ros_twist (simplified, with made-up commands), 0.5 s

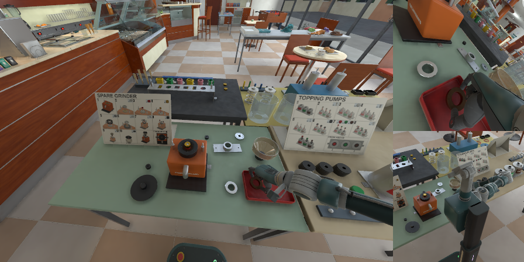R 409 -246 29, 0 0 -100, 86 51 0, 31, tips 16 15 111, 16 78 111, 6 45 63, -10 44 56, -22 41 51. Base. Head 6 46. Camera 132 3 632, 69 7 -72, 10 -99 0

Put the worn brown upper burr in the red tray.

twist: {linear: {x: 0.001, y: 0.000, z: -0.022}, angular: {x: 0.00, y: 0.00, z: 0.00}}
gripper: {position: 0.016}
thumb: {thumb_x: 0.000, thumb_y: 0.000, thumb_z: 0.000}
index: {index_x: 0.000, index_y: 0.000, index_z: 0.000}
middle: {middle_x: 0.000, middle_y: 0.000, middle_z: 0.000}
ring: {ring_x: 0.000, ring_y: 0.000, ring_z: 0.000}
little: {little_x: 0.000, little_y: 0.000, little_z: 0.000}
cmd_vel: {linear: {x: 0.000, y: 0.000}, angular: {z: 0.000}}
head: {pan: 0.00, tilt: 0.00}
